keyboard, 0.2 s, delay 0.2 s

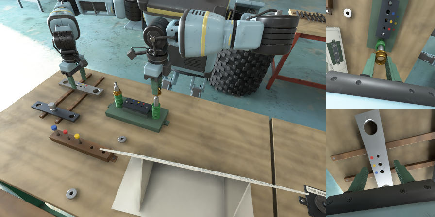R -384 563 726, -1 100 -1, -34 -1 -94, 64. L -7 440 539, 0 100 0, 35 0 94, 26. Base. Camera 617, 3 71 71, 100 -4 0

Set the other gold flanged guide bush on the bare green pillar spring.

L> a1 f25 s1 x9
